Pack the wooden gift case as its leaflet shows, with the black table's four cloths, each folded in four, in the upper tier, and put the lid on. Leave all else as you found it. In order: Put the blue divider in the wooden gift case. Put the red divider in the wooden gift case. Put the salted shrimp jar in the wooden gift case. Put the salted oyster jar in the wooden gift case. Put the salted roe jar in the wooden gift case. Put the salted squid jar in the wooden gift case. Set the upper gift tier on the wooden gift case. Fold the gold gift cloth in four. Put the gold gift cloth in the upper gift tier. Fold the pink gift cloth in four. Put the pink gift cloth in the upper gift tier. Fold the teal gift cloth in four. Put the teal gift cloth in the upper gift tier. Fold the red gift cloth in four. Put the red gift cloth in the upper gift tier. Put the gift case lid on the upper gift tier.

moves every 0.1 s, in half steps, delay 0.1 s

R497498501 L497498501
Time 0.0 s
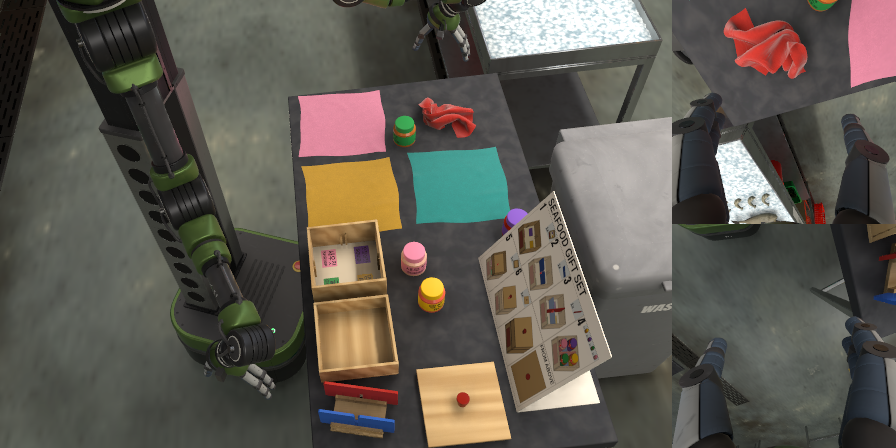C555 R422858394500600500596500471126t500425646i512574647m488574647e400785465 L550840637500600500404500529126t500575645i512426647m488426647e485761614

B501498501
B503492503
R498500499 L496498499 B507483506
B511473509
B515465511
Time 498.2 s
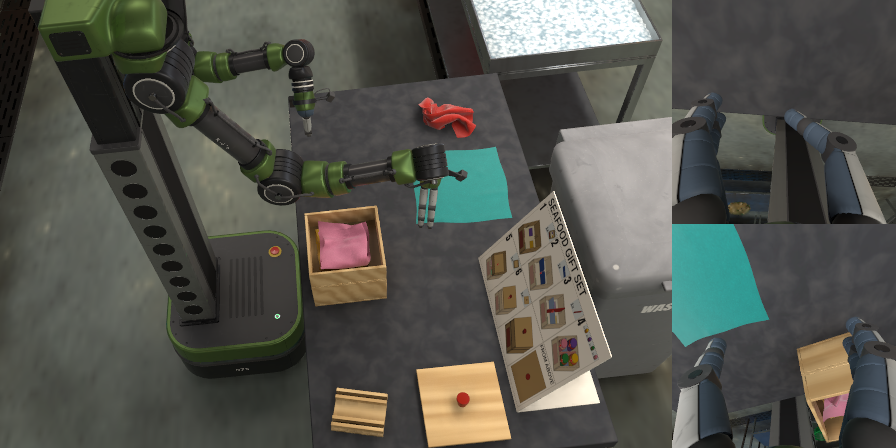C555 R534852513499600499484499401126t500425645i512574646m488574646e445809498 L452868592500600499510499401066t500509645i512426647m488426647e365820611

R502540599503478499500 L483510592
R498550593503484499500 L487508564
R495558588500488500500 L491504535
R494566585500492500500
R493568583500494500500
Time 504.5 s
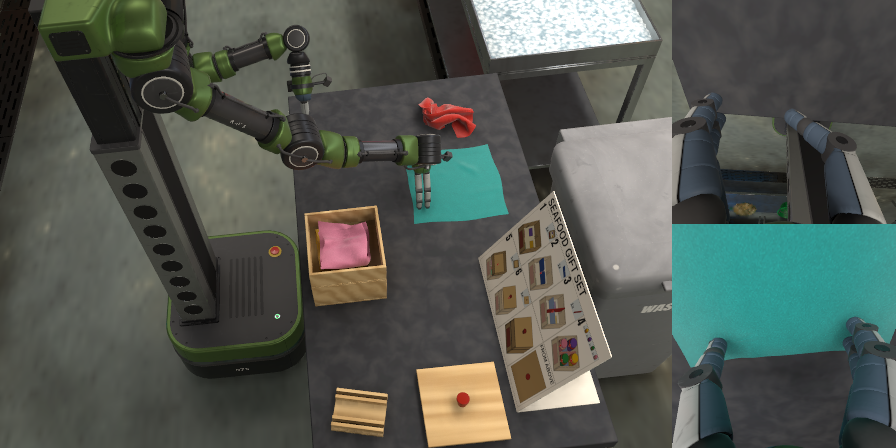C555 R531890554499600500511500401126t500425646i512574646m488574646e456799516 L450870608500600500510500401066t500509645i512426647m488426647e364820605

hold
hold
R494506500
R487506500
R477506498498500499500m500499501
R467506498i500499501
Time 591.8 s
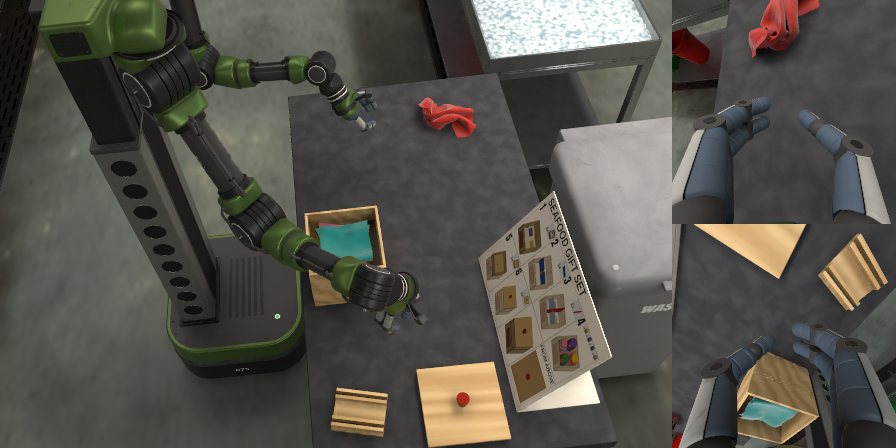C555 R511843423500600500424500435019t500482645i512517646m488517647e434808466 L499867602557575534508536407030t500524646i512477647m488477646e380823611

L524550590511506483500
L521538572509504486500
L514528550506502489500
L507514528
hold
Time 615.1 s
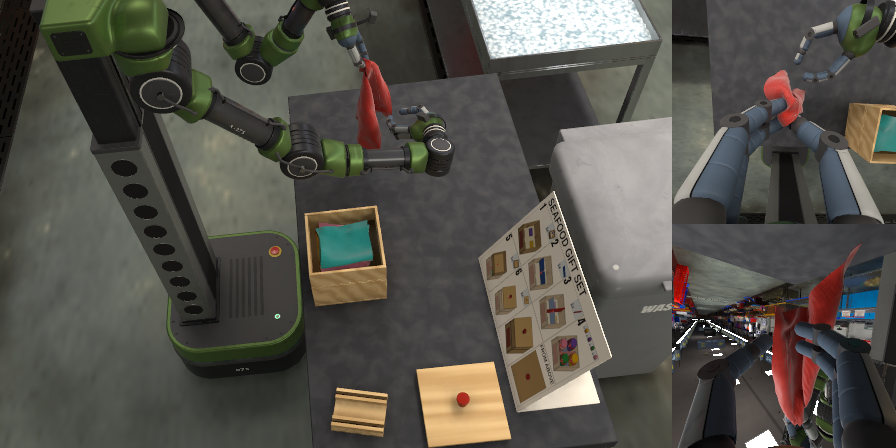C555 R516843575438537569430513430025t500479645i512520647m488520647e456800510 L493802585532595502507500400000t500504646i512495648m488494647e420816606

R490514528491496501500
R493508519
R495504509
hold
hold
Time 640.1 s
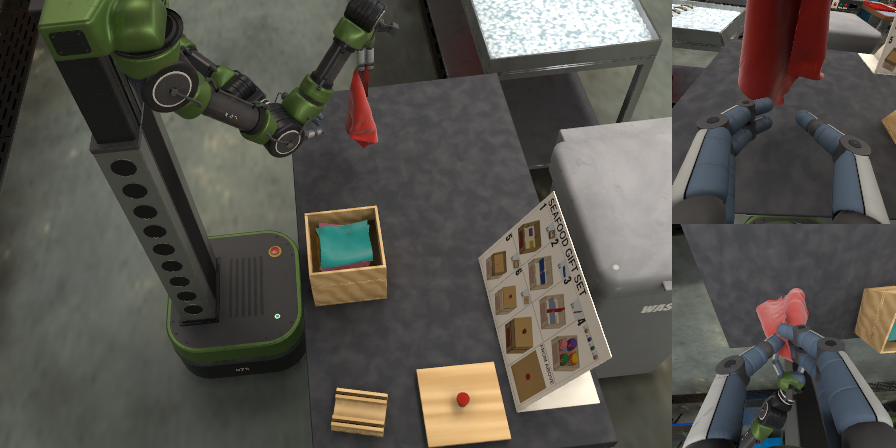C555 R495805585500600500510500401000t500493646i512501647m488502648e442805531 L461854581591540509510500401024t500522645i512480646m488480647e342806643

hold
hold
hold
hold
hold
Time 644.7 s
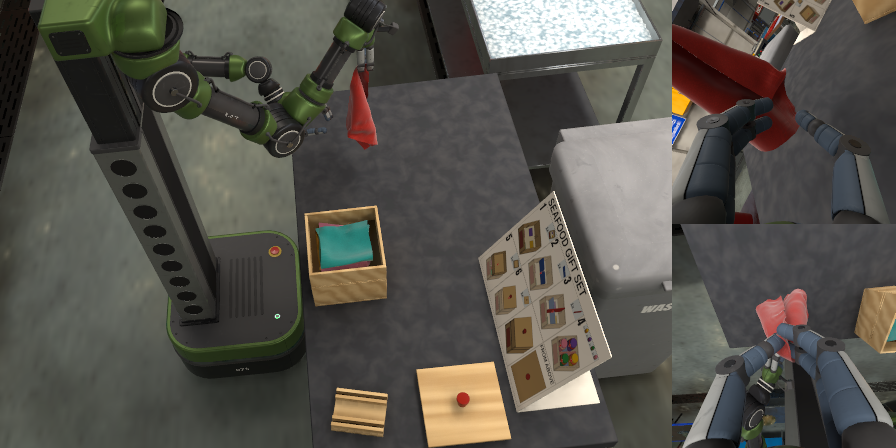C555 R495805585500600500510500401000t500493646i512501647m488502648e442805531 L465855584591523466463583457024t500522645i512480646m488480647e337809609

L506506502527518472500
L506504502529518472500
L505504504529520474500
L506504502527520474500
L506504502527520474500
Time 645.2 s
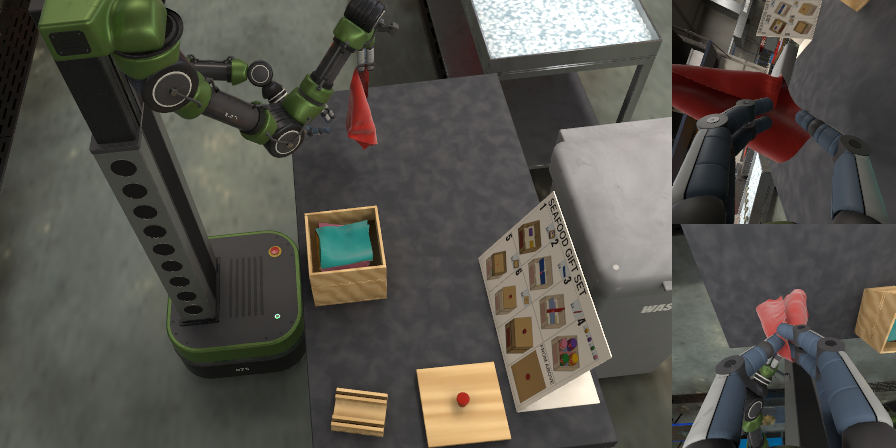C555 R495805585500600500510500401000t500493646i512501647m488502648e442805531 L467856584589512456478595480024t500522645i512480646m488480647e338810606

L506506502523516472500
L508508501517512470500
L511514498504508467500
L514518497493504466500
L516522497485500465500
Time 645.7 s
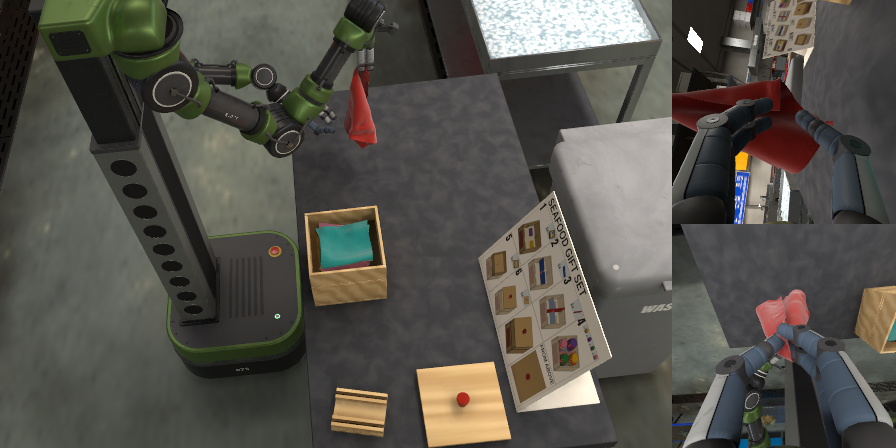C555 R495805585500600500510500401000t500493646i512501647m488502648e442805531 L469858584584499446499600497024t500522645i512480646m488480647e341812603

L518522498482496463500
L517524495479496465500
L516522497480496467500
L513516499484496473500
L509510499490498481500
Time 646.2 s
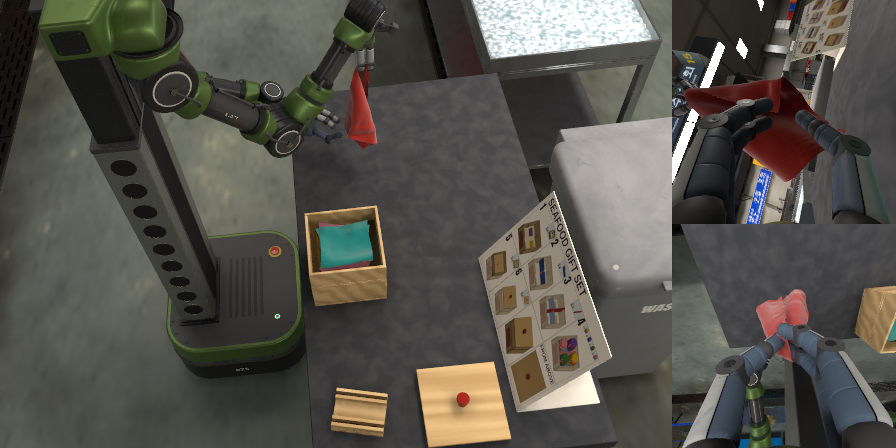C555 R495805585500600500510500401000t500493646i512501647m488502648e442805531 L473862584581470449525595484024t500522645i512480646m488480647e351816605

L503504497495498490500
L501500498498500495500
hold
hold
L498500499
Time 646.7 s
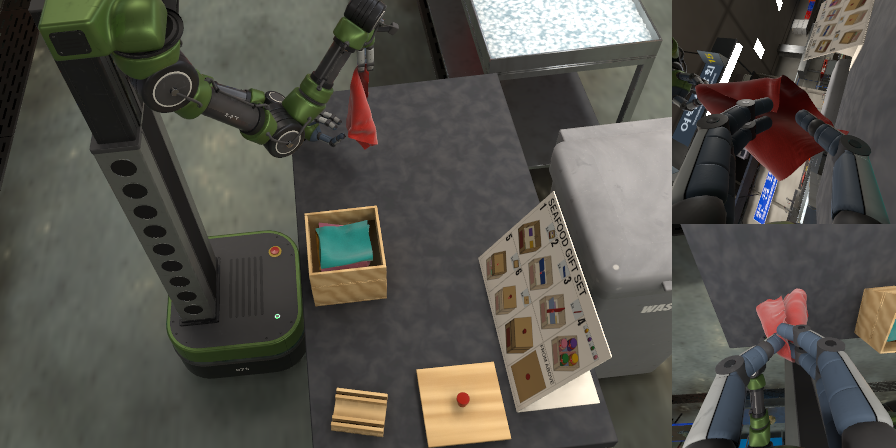C555 R495805585500600500510500401000t500493646i512501647m488502648e442805531 L474863584578461451533592479024t500522645i512480646m488480647e355818606

Lt500494501i500494500m500494500
Lt500496502i500490502m500490502
Lt500495501i500490502m500490502
Lt500493500i500490502m500490502
Lt500492498i500492500m500492500
Lt500494499i500493500m500493500
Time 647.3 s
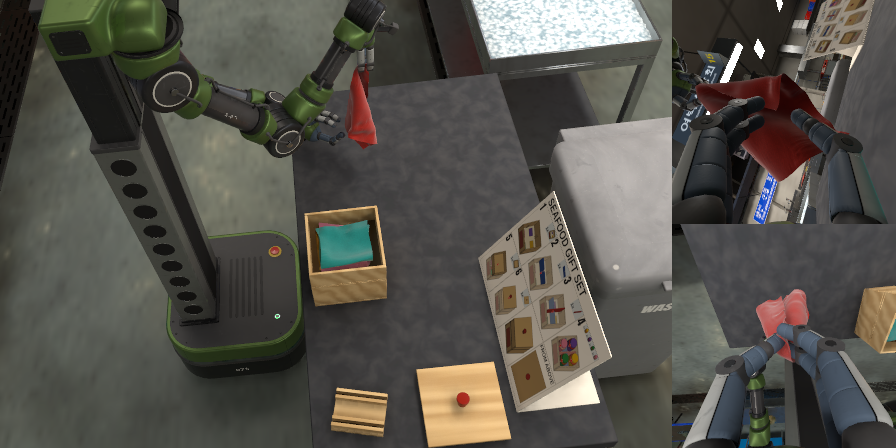C555 R495805585500600500510500401000t500493646i512501647m488502648e442805531 L474863584578461451533592479029t500515647i512469648m488469649e355818606

Li500493499m500494499
Li500493499m500493499
Li500493499m500493499
Li500493499m500493499
Li500492499m500493499
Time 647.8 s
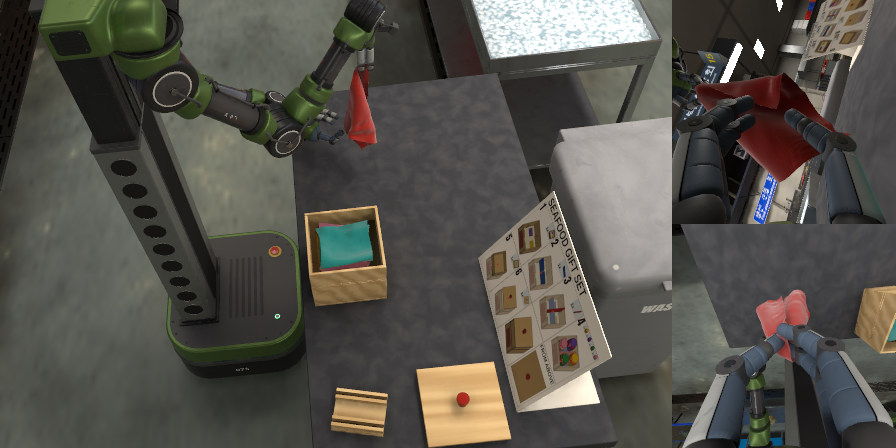C555 R495805585500600500510500401000t500493646i512501647m488502648e442805531 L474863584578461451533592479032t500510646i512460648m488460648e355818606

Lm500494499
hold
hold
L501498496499498497500
L507496494498498495500
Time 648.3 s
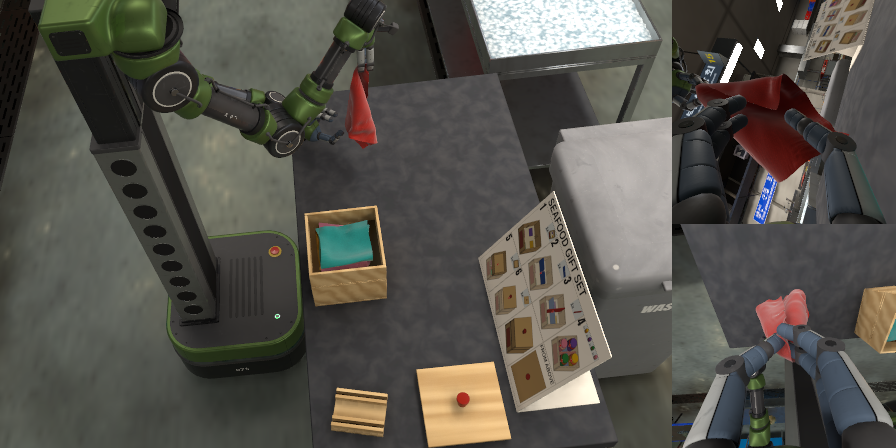C555 R495805585500600500510500401000t500493646i512501647m488502648e442805531 L474863584578461451533592479041t500509646i512451647m488451647e355818606

L514494490495496490500
L521490489492496486500
L526490488491494484500
L528490489492494486500
L528490487494492487500
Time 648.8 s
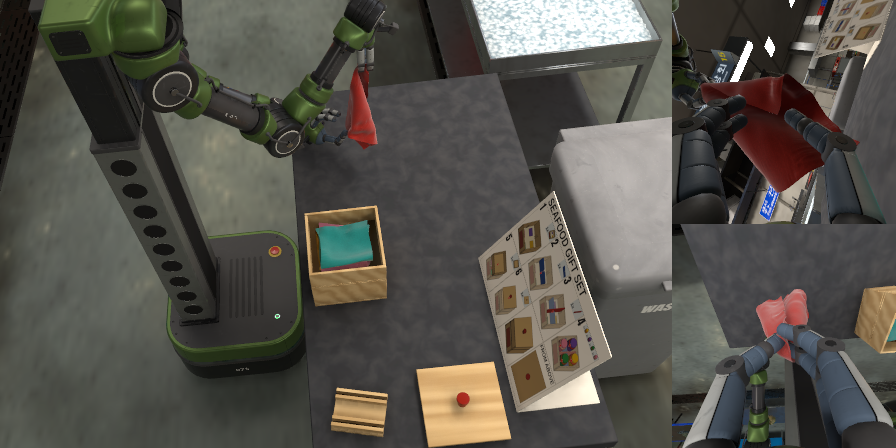C555 R495805585500600500510500401000t500493646i512501647m488502648e442805531 L478862582576452456541588476041t500509646i512451647m488451647e360819609

L528490487495492492500
L526488488496494492500
L523486489498494495500
L516480491
L509476493
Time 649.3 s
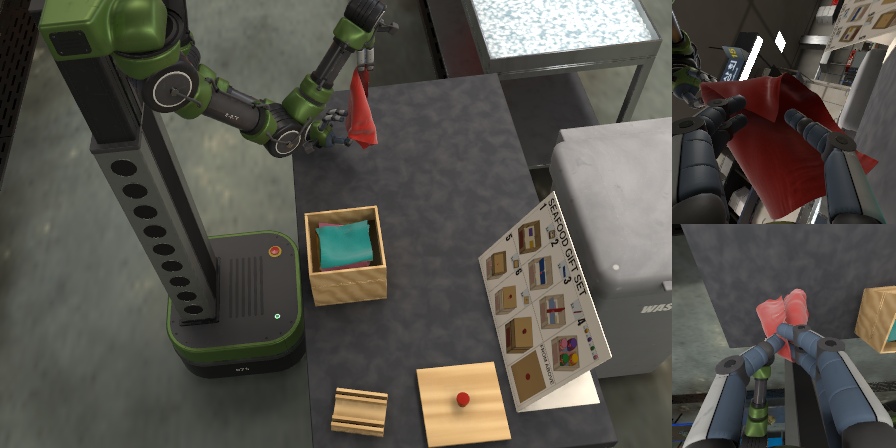C555 R495805585500600500510500401000t500493646i512501647m488502648e442805531 L483860580575446461548584475041t500509646i512451647m488451647e366821611

L501470496500498500500
L499468497500496500500
L498472499
L499480497
hold
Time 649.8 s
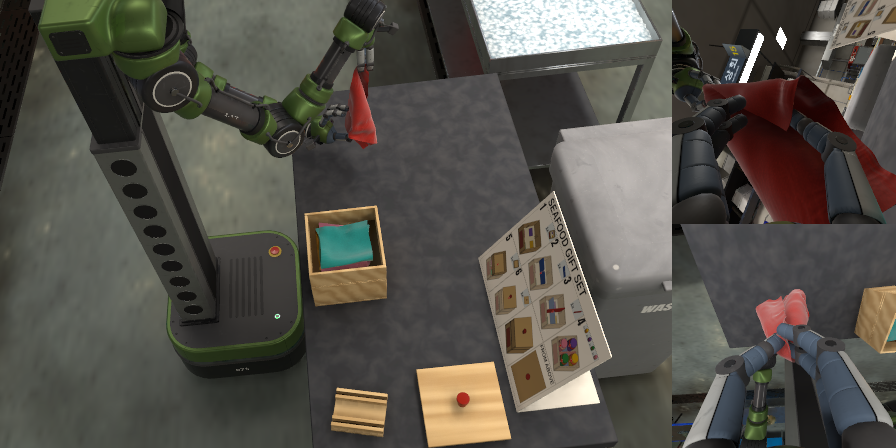C555 R495805585500600500510500401000t500493646i512501647m488502648e442805531 L485854579576446463548584476041t500509646i512451647m488451647e363820612

hold
L498498499
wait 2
Li500510500m500509500
hold
Li500505502m500504502
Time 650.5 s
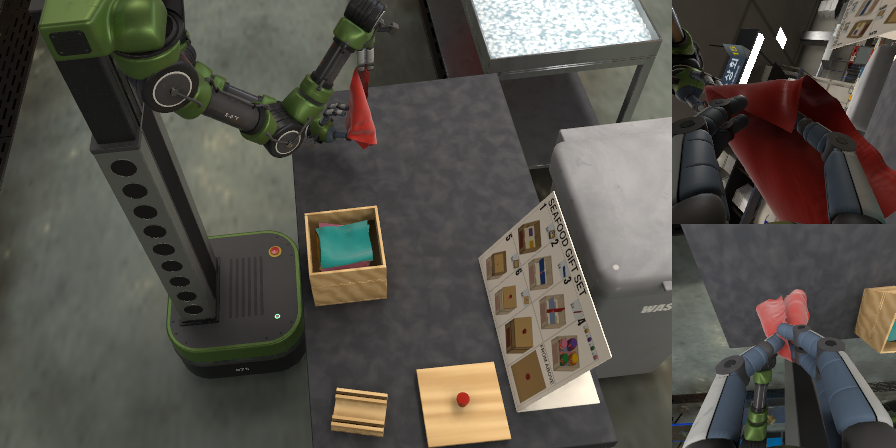C555 R495805585500600500510500401000t500493646i512501647m488502648e442805531 L485853579576446463549584476037t500509646i512455647m488455647e363820613

Li500504502m500504502
Li500504502m500504502
Li500506501m500506501
Li500507501m500507501
Li500507500m500507500
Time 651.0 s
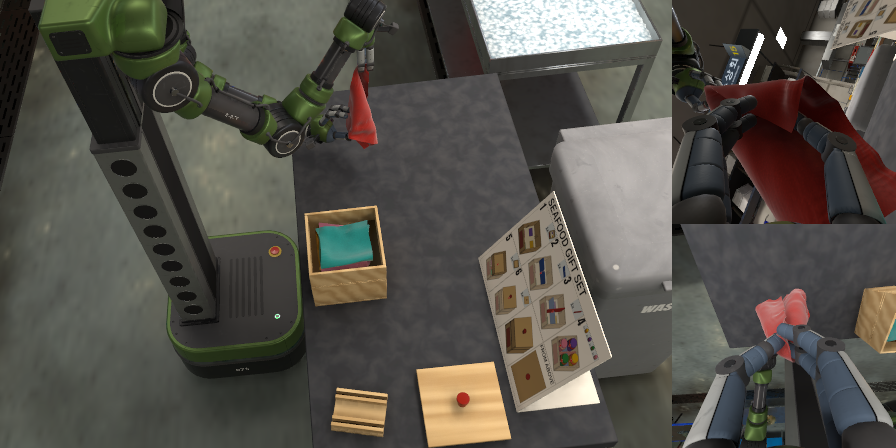C555 R495805585500600500510500401000t500493646i512501647m488502648e442805531 L485853579576446463549584476029t500509646i512463649m488462649e363820613

Li500507500m500507500
Li500507500m500507500
Li500507500m500507500
Li500507500m500507500
Li500507500m500507500
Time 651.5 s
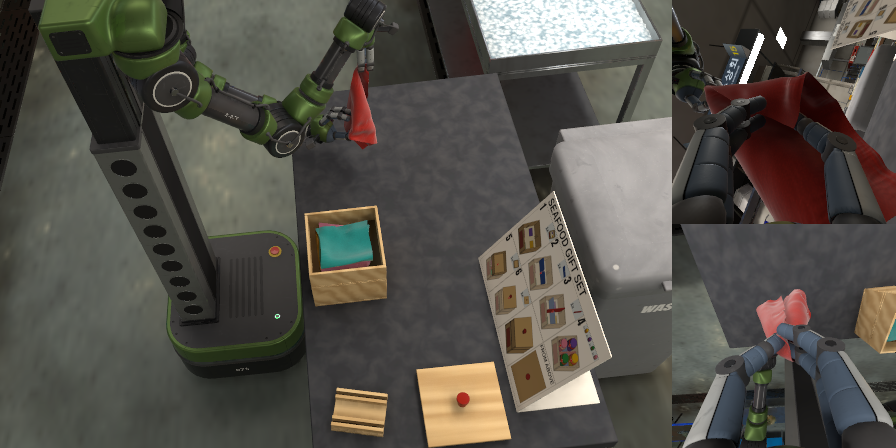C555 R495805585500600500510500401000t500493646i512501647m488502648e442805531 L485853579576446463549584476020t500509646i512472649m488472649e363820613

Li500507500m500507500
Lt500495500i500512498m500511498
Li500512498m500512498
Lt500495500i500511498m500511498
Lt500495500i500508499m500508499
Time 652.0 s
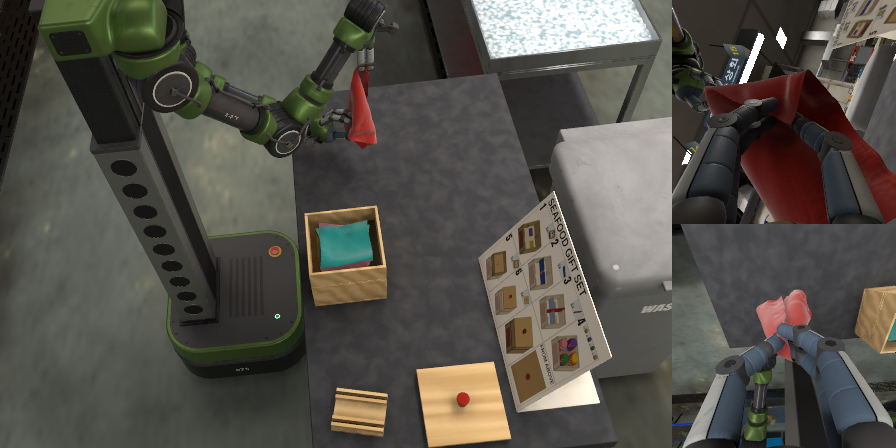C555 R495805585500600500510500401000t500493646i512501647m488502648e442805531 L485853579576446463549584476001t500505646i512487648m488486648e363820613

Li500507499m500507499
Li500506500m500506500
Li500507499m500506500
Li500508499m500506500
Lt500495498i500505498m500503499
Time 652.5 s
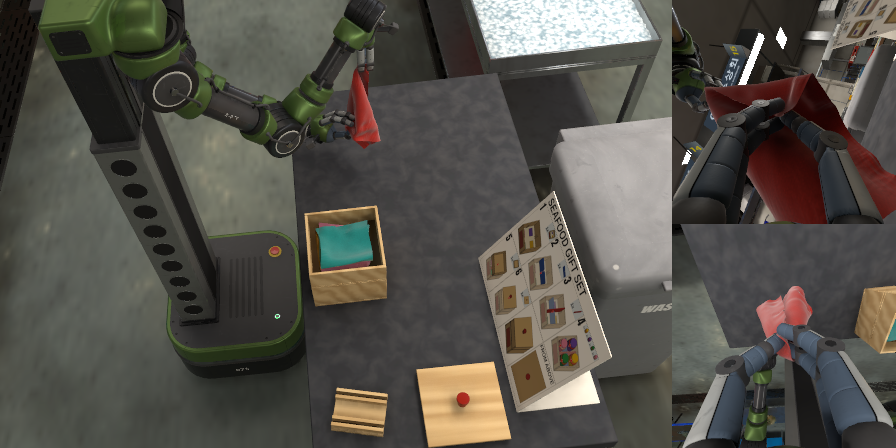C555 R495805585500600500510500401000t500493646i512501647m488502648e442805531 L485853579576446463549584476000t500504647i512492648m488494647e363820613

Lt500490496i500509496m500506497
Lt500485493i500513494m500510495
Lt500484491i500514493m500511494
hold
Lt500486492
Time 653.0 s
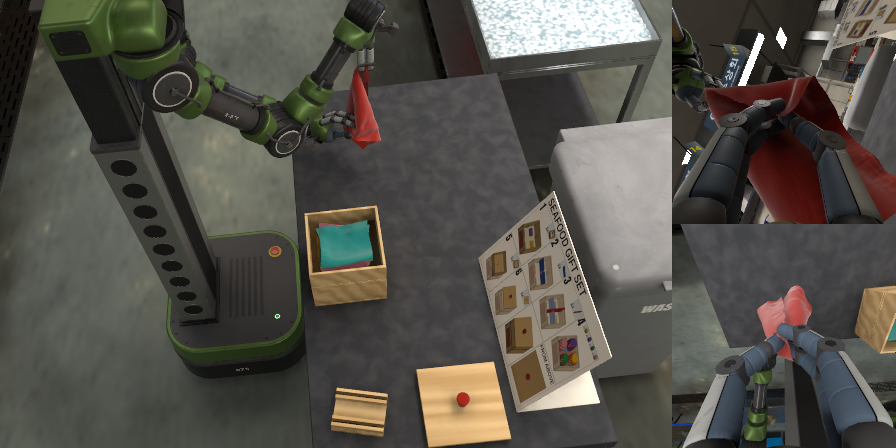C555 R495805585500600500510500401000t500493646i512501647m488502648e442805531 L485853579576446463549584476000t500502646i512494648m488497647e363820613

hold
hold
hold
hold
hold
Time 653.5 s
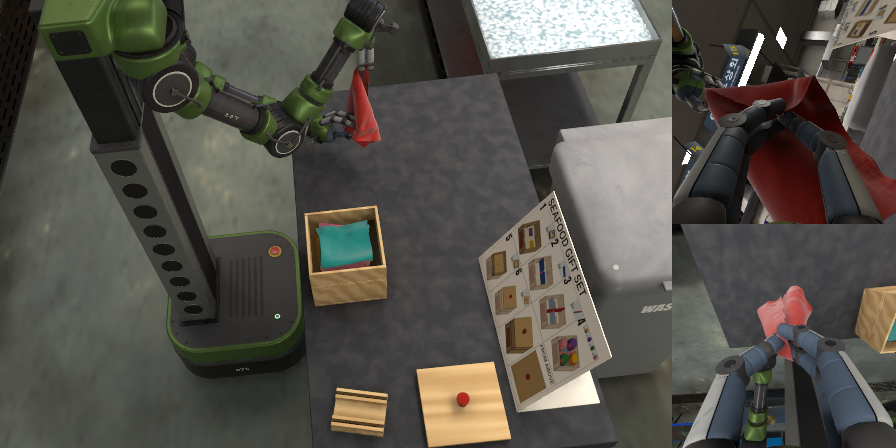C555 R495805585500600500510500401000t500493646i512501647m488502648e442805531 L485853579576446463549584476000t500502646i512494648m488497646e363820613

hold
hold
hold
hold
hold
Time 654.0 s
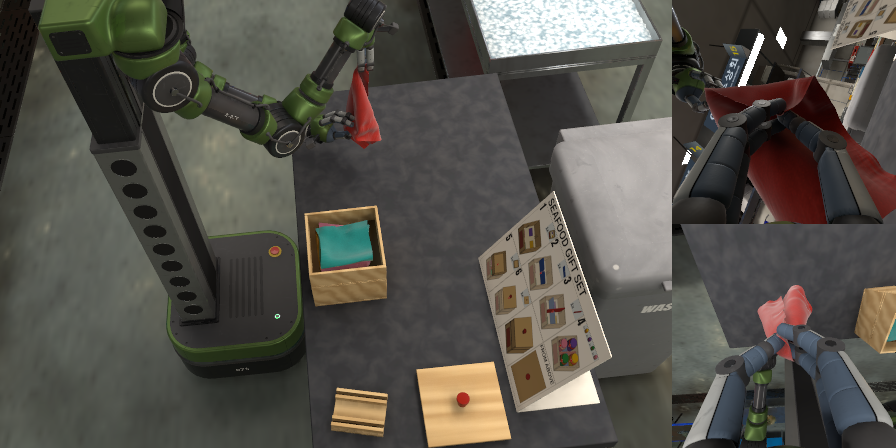C555 R495805585500600500510500401000t500493646i512501647m488502648e442805531 L485853579576446463549584476000t500502646i512494648m488497646e363820613

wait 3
L494496498501500503500
R498500499 L490494498504502508500
R496504499 L479490499508504514500
R496506500 L473486499509504521500
R496508500 L466484500512504526500
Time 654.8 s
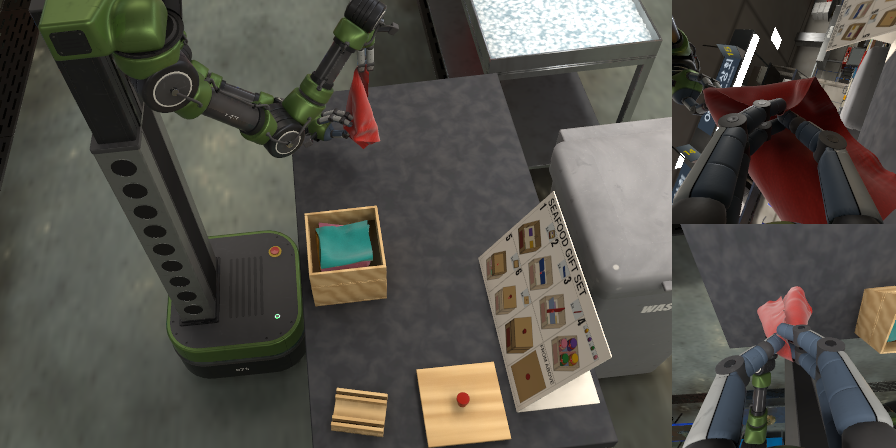C555 R495805585500600500510500401000t500493646i512501647m488502648e442805531 L483852579577449462545586477000t500502646i512494648m488497646e360819613

R496506500 L464482500513504528500
R496508500 L463480501515504529500
R496508500 L463482501517504530500
R496508500 L463482501517504530500
R496508500 L463484501517504530500
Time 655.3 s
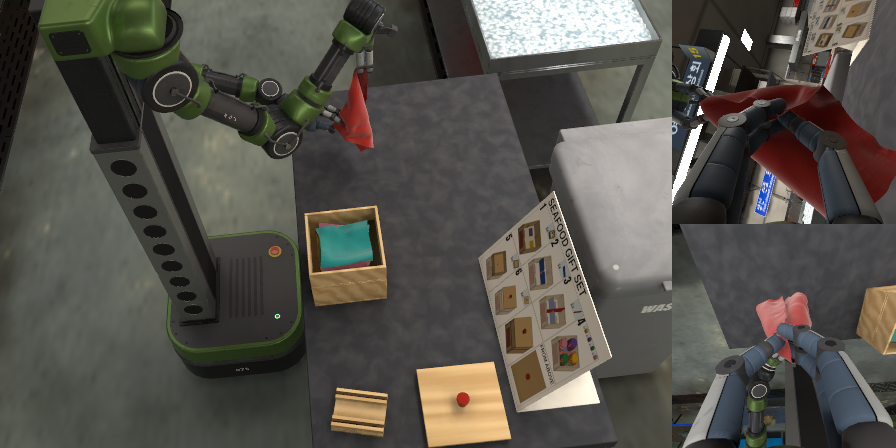C555 R494808585500600500510500401000t500493646i512501647m488502648e441806530 L475849579584472454524596487000t500502645i512494648m488497646e346814613

R496510500 L461482501514500526500
R495514502 L459480502513496524500
R494518504 L456478503511492521500
R493520506 L454478504509488521500
R493520506 L454476504508486518500
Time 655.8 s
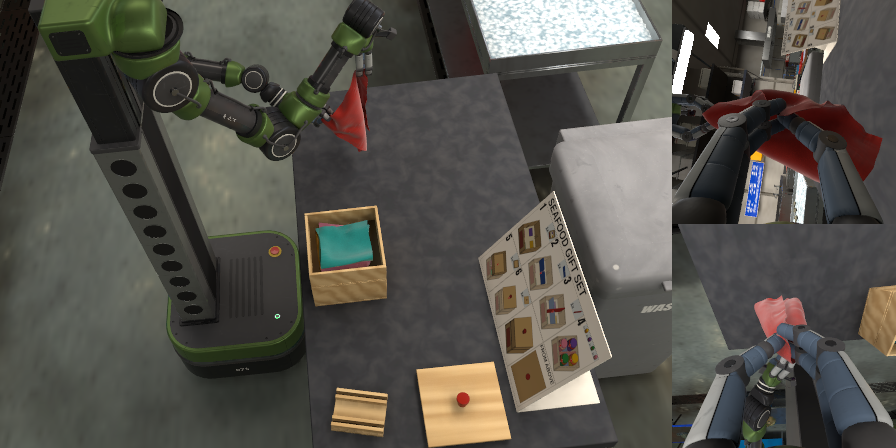C555 R494811586500600500510500401000t500493646i512501647m488502648e439807530 L467845580588493453506600497000t500501645i512494648m488497646e335808614

R493520506 L452476504507484515500
R493520506 L454474504507484515500
R493522508 L454474504505484515500
R493522508 L453474506505484515500
R493522508 L453476506505484515500
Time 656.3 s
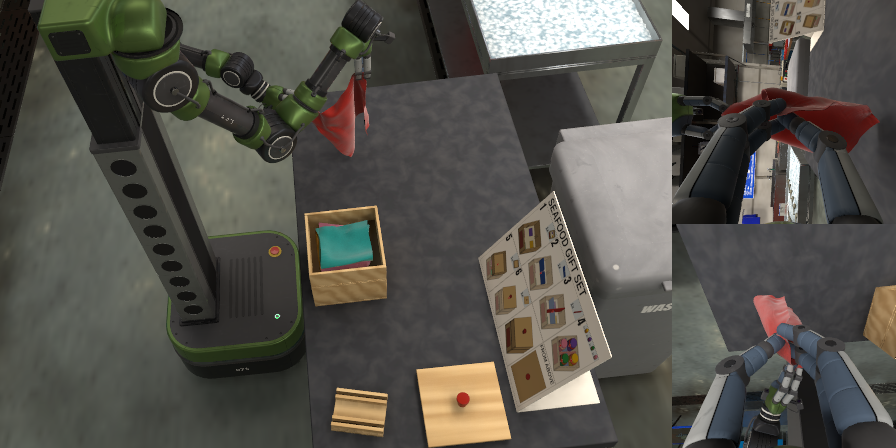C555 R493815588500600500510500401000t500493646i512501647m488502648e437808529 L457841582593507463493600503000t500501645i512494648m488497646e328801630

R493522508 L452476508504484512500
R493522508 L454474509503482510500
R493524508 L454474509502482507500
R493524508 L456474509502482505500
R493526508 L456476509500480504500
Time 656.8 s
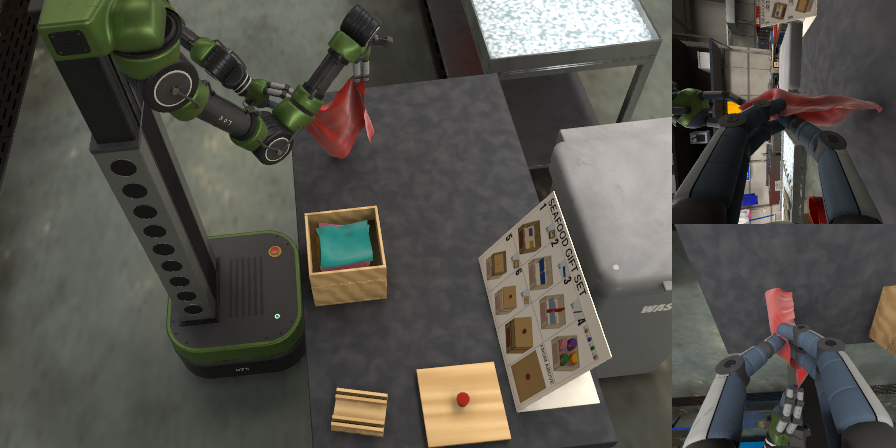C555 R492820590500600500510500401000t500493646i512501647m488502648e435809529 L448837584595516473485599504000t500501645i512494648m488497646e337794657

R493524508 L456476509500480504500
R493524508 L457476508500482504500
R495522507 L461478507500484504500
R494518504 L469482503501486503500
R495510502 L476488502
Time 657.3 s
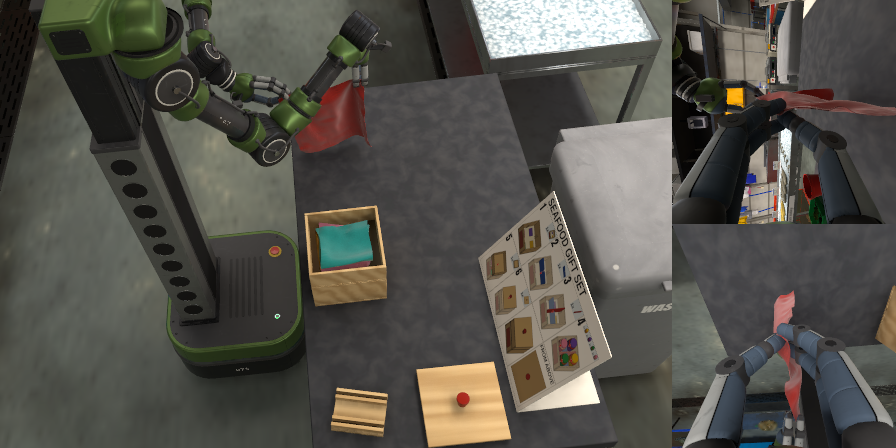C555 R491826592500600500510500401000t500493646i512501647m488502648e433811528 L440832587597519485481598503000t500501645i512494648m488497646e372792678

R496504500 L484494498500494500500
hold
hold
hold
hold
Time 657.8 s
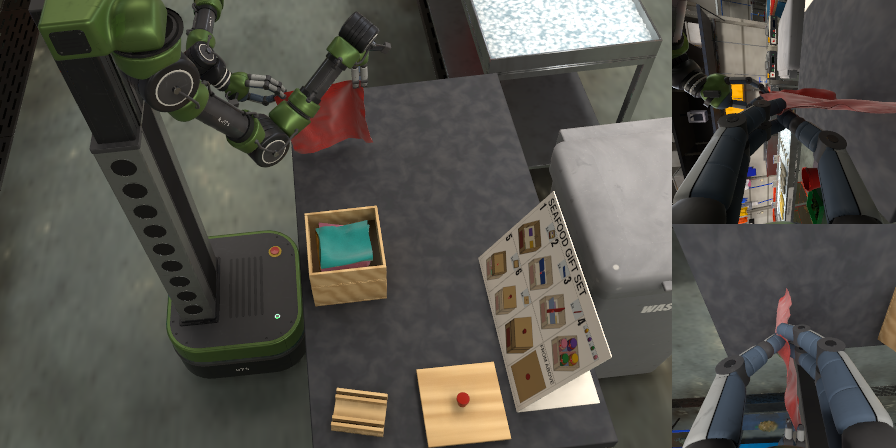C555 R491827593500600500510500401000t500493646i512501647m488502648e432811528 L437830588597520489480598502000t500501645i512494648m488497646e385793678

hold
hold
R498500495 L497500497
hold
hold
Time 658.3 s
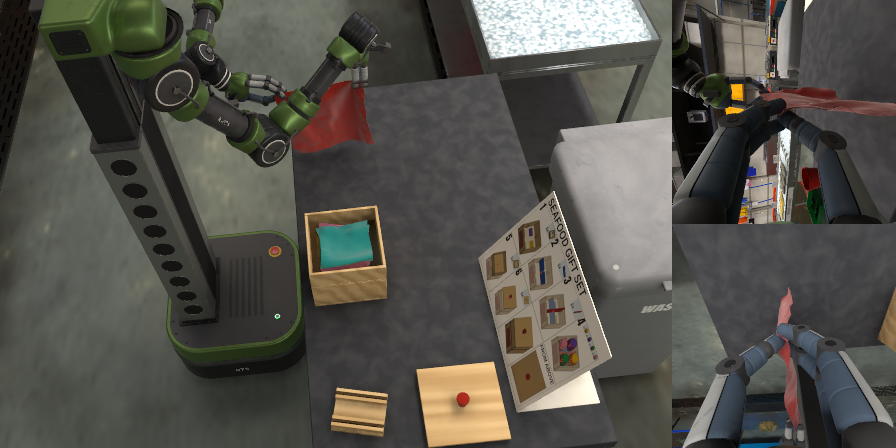C555 R491827593500600500510500401000t500493646i512501647m488502648e432811528 L437830588597520489480598502000t500501645i512494648m488497646e385793678

R499498497
L499500497
hold
hold
hold
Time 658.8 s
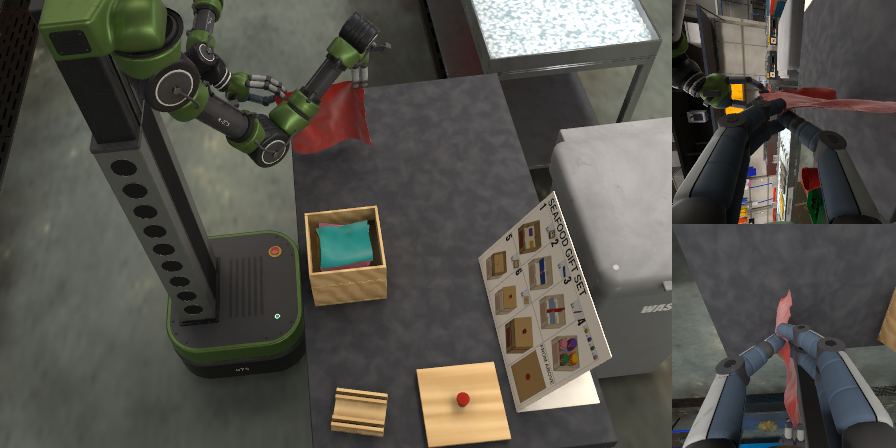C555 R491827593500600500510500401000t500493646i512501647m488502648e432811528 L437830587597520489480598502000t500501645i512494648m488497646e385793678

hold
hold
hold
hold
hold
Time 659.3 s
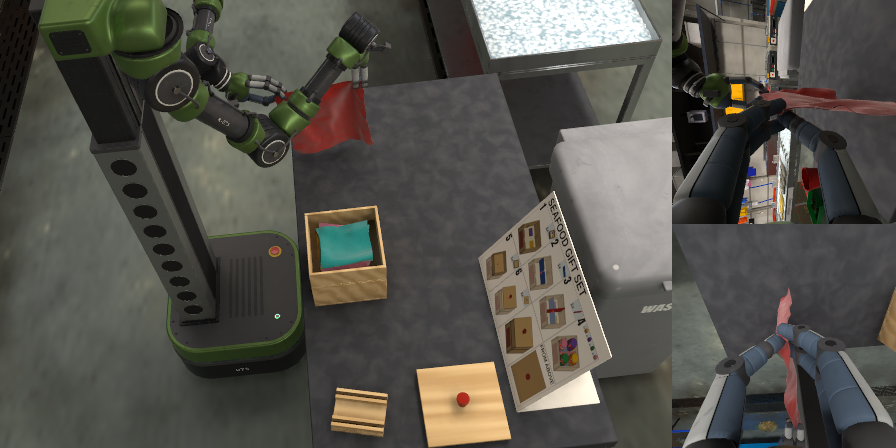C555 R491827593500600500510500401000t500493646i512501647m488502648e432811528 L437830587597520489480598502000t500501645i512494648m488497646e385793678

hold
hold
hold
hold
hold
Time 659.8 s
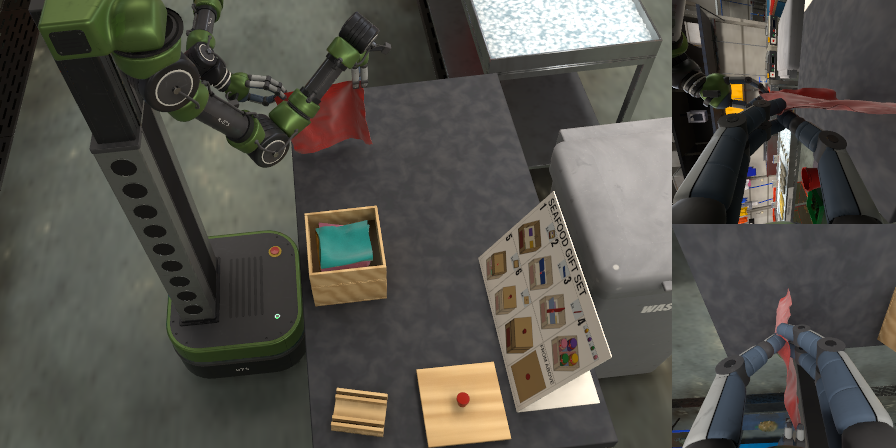C555 R491827593500600500510500401000t500493646i512501647m488502648e432811528 L437830587597520489480598502000t500501645i512494648m488497646e385793678

hold
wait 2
R496502492 L494500493501500503500
R492506486 L490504488
R488514474 L484510479500502504500
R485522465 L479516471500504504500
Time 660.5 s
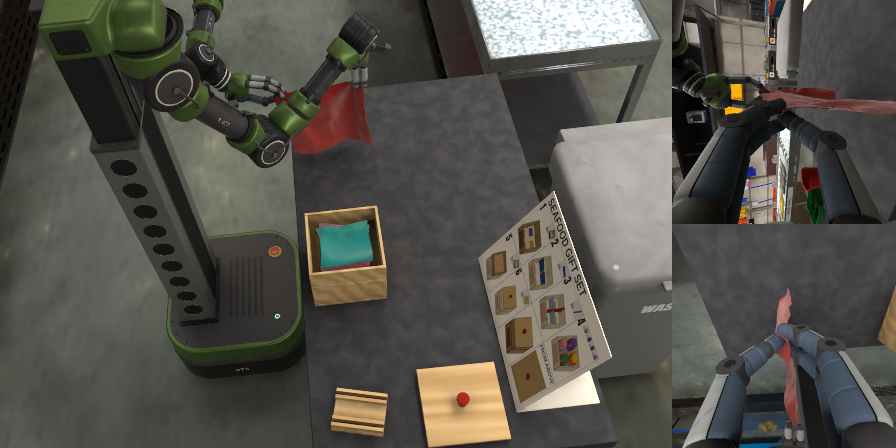C555 R491827593500600500510500401000t500493646i512501647m488502648e432811527 L437831587597521489480598502000t500501645i512494648m488497646e386794678

R486530457 L480522463501504509500
R488534451 L482526455501502509500
R494536447 L490532452500500511500
R499538446 L495534449502498511500
R502538448 L500536447502498511500
